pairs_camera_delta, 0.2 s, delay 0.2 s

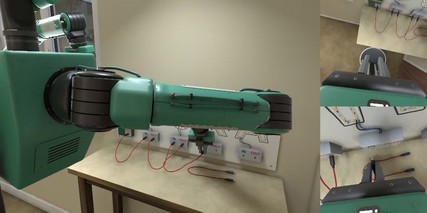R 206 215 971, 18 80 58, 90 10 -43, 11. L -311 -128 840, 7 91 41, 92 10 -39, 26. Camera 532, 0 -97 -23

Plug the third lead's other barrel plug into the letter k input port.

R: position x=+5 y=-1 z=+10 rotation rx=+0.1 ry=-0.1 rz=-0.1 grip=-11 | L: position x=+0 y=+0 z=+0
